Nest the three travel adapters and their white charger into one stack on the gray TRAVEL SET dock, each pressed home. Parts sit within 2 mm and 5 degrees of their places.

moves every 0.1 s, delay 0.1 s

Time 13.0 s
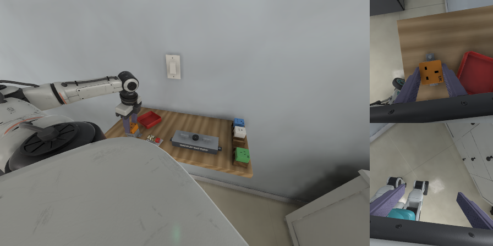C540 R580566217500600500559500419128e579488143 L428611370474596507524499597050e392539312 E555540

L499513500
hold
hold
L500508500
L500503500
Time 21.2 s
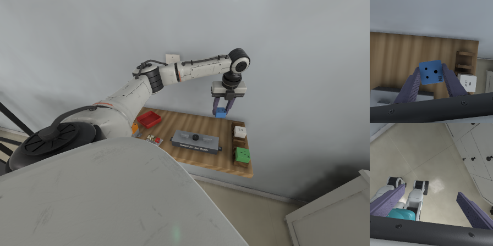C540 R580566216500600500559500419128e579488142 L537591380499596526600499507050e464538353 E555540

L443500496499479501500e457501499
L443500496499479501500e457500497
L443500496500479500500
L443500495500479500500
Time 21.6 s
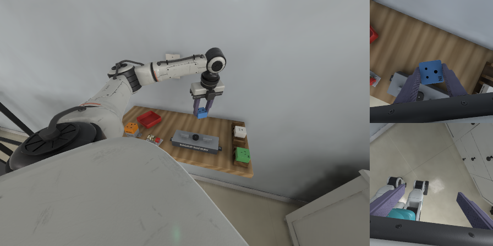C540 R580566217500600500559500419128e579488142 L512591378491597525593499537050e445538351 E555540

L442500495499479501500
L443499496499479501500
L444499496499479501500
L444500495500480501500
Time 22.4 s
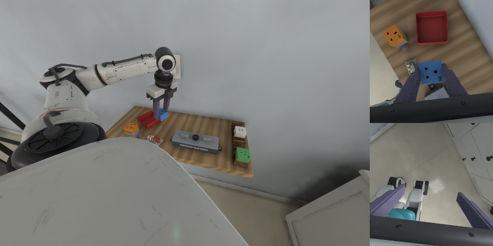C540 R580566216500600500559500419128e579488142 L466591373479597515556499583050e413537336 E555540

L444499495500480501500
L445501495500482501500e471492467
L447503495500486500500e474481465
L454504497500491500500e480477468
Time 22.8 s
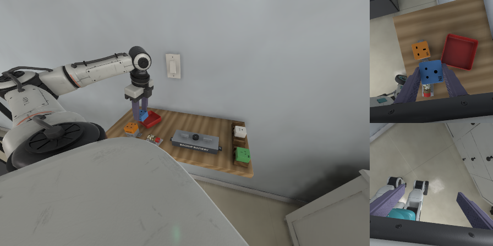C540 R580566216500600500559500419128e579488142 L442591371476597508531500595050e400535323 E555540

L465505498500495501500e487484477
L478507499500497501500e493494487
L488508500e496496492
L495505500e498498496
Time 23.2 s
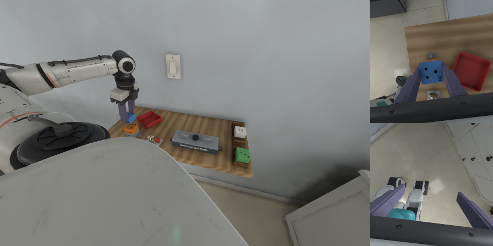C540 R580566216500600500559500419128e579488142 L428594370475597506523500597050e393529312 E555540

hold
hold
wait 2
L501504500
L501508500500501500500
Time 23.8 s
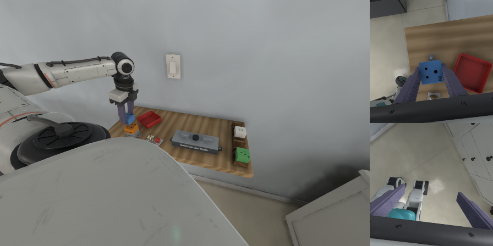C540 R580566216500600500559500419128e579488142 L428595370475597506523500597050e393529311 E555540

L500510500
L500509500
L500510500
L500510500
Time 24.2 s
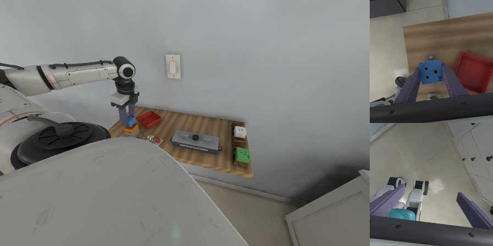C540 R580566216500600500559500419128e579488142 L428598370475597506524500597050e393529311 E555540

L500512500
L500513500
L500513500
L499513500
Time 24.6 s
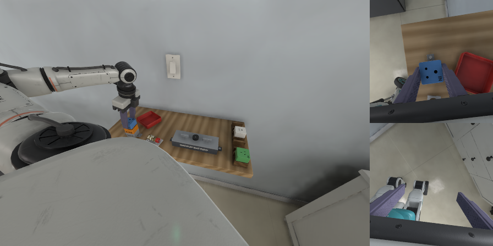C540 R580566217500600500559500419128e579488142 L428602370475596507524500597050e393529312 E555540

L499512500
L499513500
L499514500
hold
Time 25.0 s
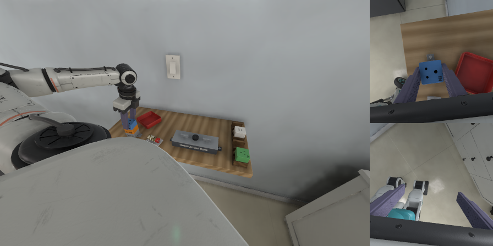C540 R580566217500600500559500419128e579488143 L427603371474596507524500597050e393529313 E555540

hold
L500508500
L500503500
L501500500
L501499500
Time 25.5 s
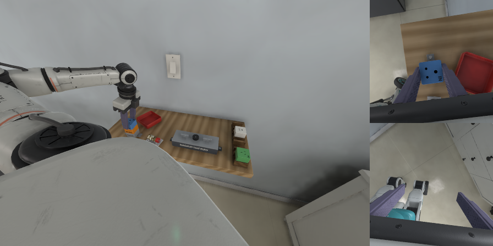C540 R580566216500600500559500419128e579488142 L428603370474596507524500597050e393528312 E555540

L501498500
hold
hold
L500500500500500500500
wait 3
L500500500500500500512
hold
hold
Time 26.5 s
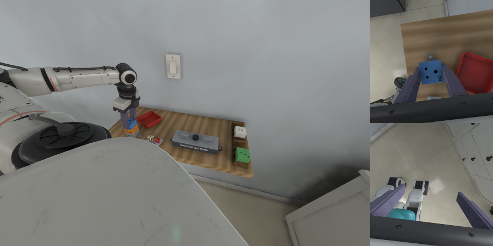C540 R580566216500600500559500419128e579488142 L428603370474596507524500597050e393528312 E555540

hold
hold
hold
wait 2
L501488500
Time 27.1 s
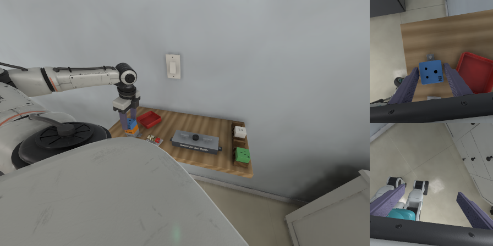C540 R580566216500600500559500419128e579488142 L428603370474596507524500597062e393528312 E555540

L503475499
L513469496500501499500
L525470492500502500500
L538480488500506500500e511497517
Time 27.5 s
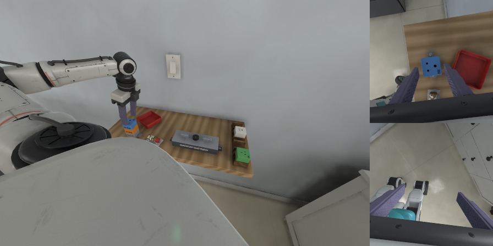C540 R580566216500600500559500419128e579488142 L434591368475597507526499597062e394528313 E555540

L548492485500511500500e515498522
L552499484500516500500
L553502484499519500500
L553503484499521500500
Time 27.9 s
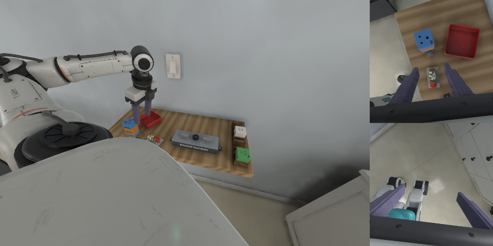C540 R580566216500600500559500419128e579488142 L456589362477596513546499589062e402529325 E555540

L553503484499522500500
L554502484500522499500
L554502484500522499500
L553502484500522500500
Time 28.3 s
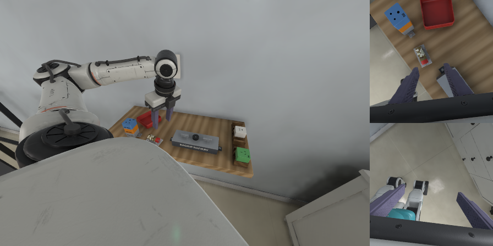C540 R580566216500600500559500419128e579488142 L479590355482596520573500568062e417536339 E555540

L553502484499522500500e548517528
L554502484499522500500
L554502484500522499500
L554503483500522499500e551505513
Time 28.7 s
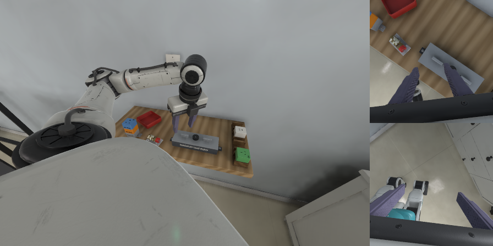C540 R580566216500600500559500419128e579488142 L503591348489597524591500540062e439544350 E555540

L554502483500522499500e547494510
L554502484500522499500e547487506
L554502483500522500500e545486504
L554502483500522499500e544486500
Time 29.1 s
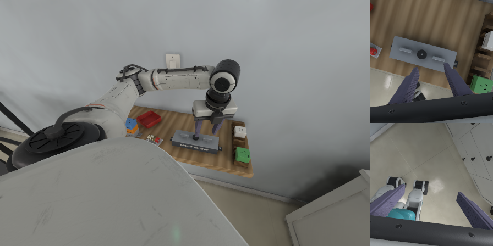C540 R580566216500600500559500419128e579488142 L526591341497596526600501508062e461539353 E555540

Re500497500 L554503483499521499500e543491497
L553504483499518499500e545497493
L552506483500515499500e544502491
L545508485500510499500e537503490
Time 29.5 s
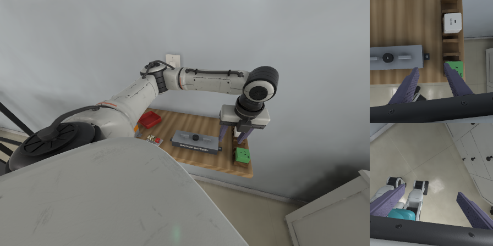C540 R580566216500600500559500419128e579488142 L547593335504597526599501483062e476537352 E555540

L534511488500505499500
L521512493500502499500
L511511497
L504506499
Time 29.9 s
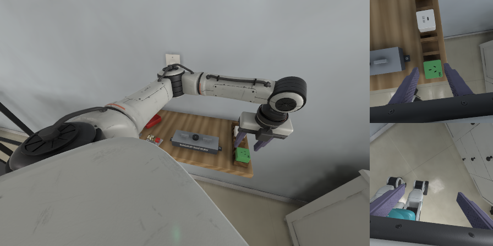C540 R580566216500600500559500419128e579488142 L560597330506597525597501476062e489539348 E555540

hold
L500500500
hold
L500502500
L499508500
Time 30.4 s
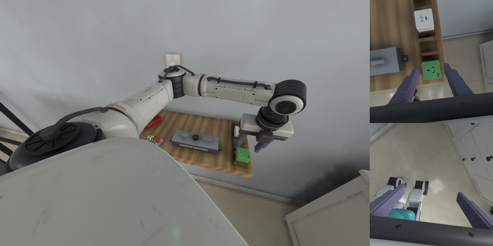C540 R580566216500600500559500419128e579488142 L561598330506597525597500476062e490540348 E555540

L499516500
L499521501
L499523501
L500519500
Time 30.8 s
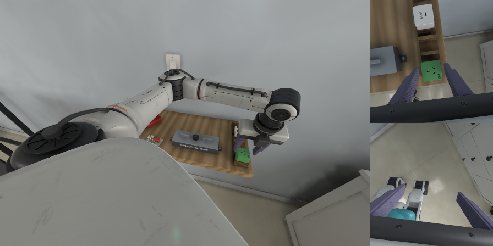C540 R580566216500600500559500419128e579488142 L560604330506597525597500476062e489543348 E555540

L500512500
L500506500
hold
hold
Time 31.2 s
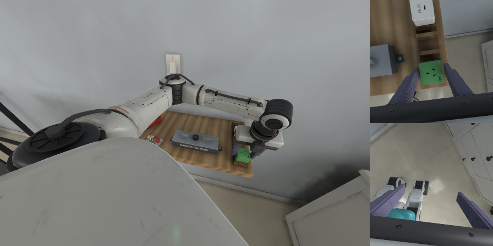C540 R580566216500600500559500419128e579488142 L560610330506597525597500476062e489545348 E555540

L500500500500500500477
hold
hold
hold
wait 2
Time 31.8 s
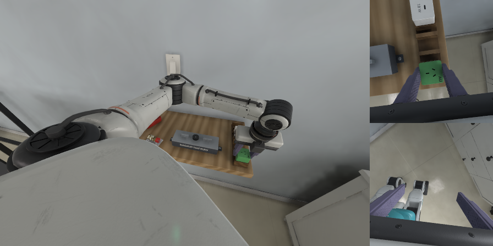C540 R580566216500600500559500419128e579488142 L560610330506597525597500476050e489546348 E555540

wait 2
L500489500
L499478500
L496468501e498481502
L490463503500499500500
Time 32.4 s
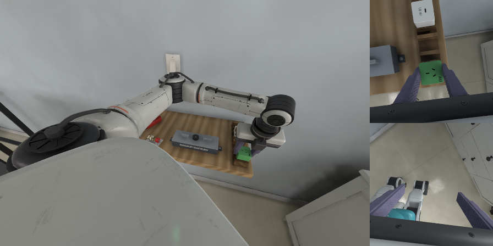C540 R580566216500600500559500419128e579488142 L560604330506597525597500475050e488541348 E555540

L476466508500497500500
L461475513500493500500
L452486516500488501500
L449493517500484501500
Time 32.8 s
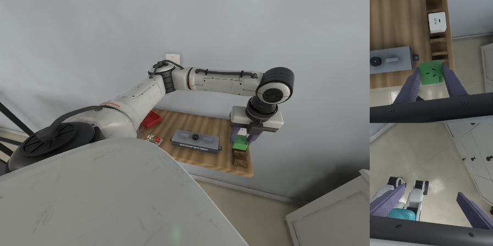C540 R580565216500600500559500419128e579488142 L550592334506596526598499480050e480536351 E555540

L449496517499481501500
L448497516499480501500
L448497517500479501500
L448497516500479501500e454497497
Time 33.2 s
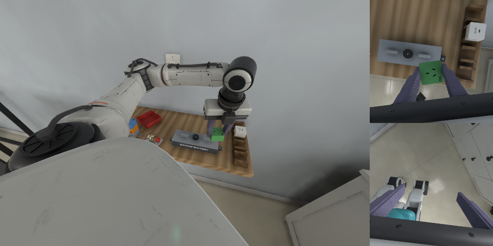C540 R580565216500600500559500419128e579488142 L528589340499597526600499507050e461537353 E555540

L448497516500479501500
L449496516500480500500
L449496516500480501500
L449496516500479501500
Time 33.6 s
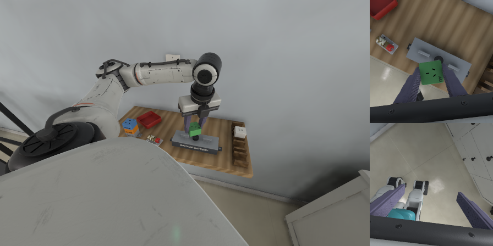C540 R580566216500600500559500419128e579488142 L502588348490597524591499541050e434537348 E555540

L449497515500479501500
L448497515500479501500
L449496516500480500500
L449496516500480500500
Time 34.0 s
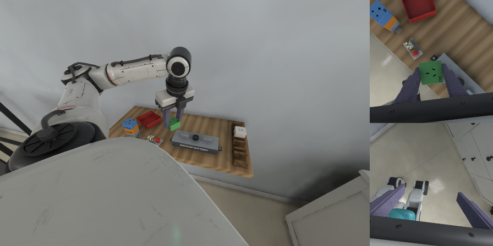C540 R580566216500600500559500419128e579488142 L479587355483597519574500567050e415537338 E555540

L449496515500480501500e468503475
L450497515501479501500e473500473
L450497515501479501500e474492472
L449497515500480501500e476483471
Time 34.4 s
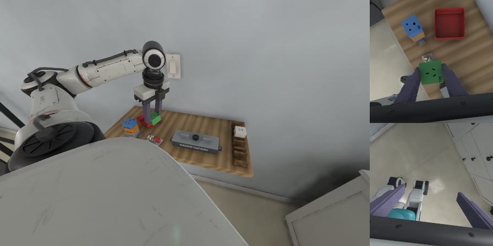C540 R580566216500600500559500419128e579488142 L457585361478597513549500587050e402536326 E555540

L449498515500483500500e480475470
L451499515501486500500e484472471
L459501513501491500500e489475476
L468504511501495501500e493480482
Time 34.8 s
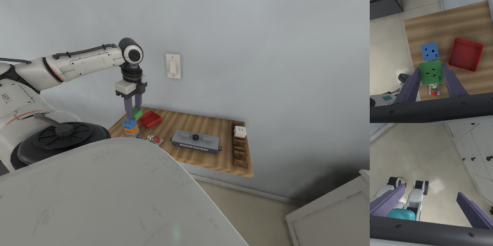C540 R580566216500600500559500419128e579488142 L438584367476597507528500596050e396528316 E555540

L480506507e496491490
L490507503
L496505502500500500500
hold
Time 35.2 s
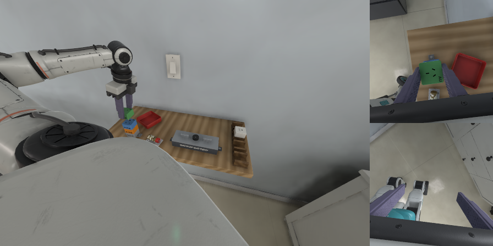C540 R580566216500600500559500419128e579488142 L428587370475597507524500597050e394523310 E555540

L500500500
hold
hold
L500503500
L500507500
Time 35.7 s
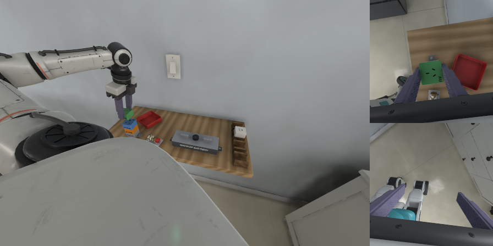C540 R580566216500600500559500419128e579488142 L428588370475597506524500597050e394523310 E555540

L500509500
L501509499
L501509499
L500510500
